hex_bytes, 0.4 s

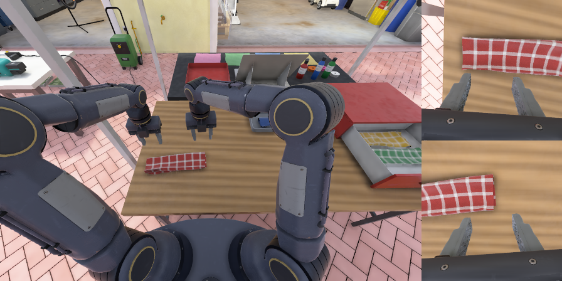R -35 505 420, 1 100 -1, 99 -1 10, 55. L -243 508 397, -1 100 0, 99 1 11, 56. Base. Head 0 52. Camera 693, 0 78 62, 100 0 0

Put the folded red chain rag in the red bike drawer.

8037FD8018008008008028037FD8028008008007D77FEA3C802800800
